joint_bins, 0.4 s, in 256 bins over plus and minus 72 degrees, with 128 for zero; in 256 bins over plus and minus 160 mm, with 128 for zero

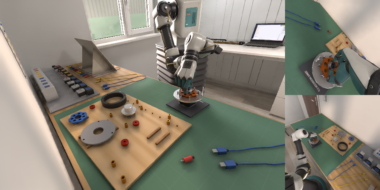R joints 24 -2 102 -31 -96 40, 502 -305 70, 0 -3 -100, 63 -77 2, 17, tips 17 24 107, 17 67 108, 6 44 64, -10 42 57, -22 41 52. Torso joints 353. Base. Camera 983 -661 387, -84 26 -48, 34 94 -9

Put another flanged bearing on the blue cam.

127 128 127 128 129 129 5 128 128 128 128 128 128 128 128 128 128 128 128 128 128 128 128 128 128 128
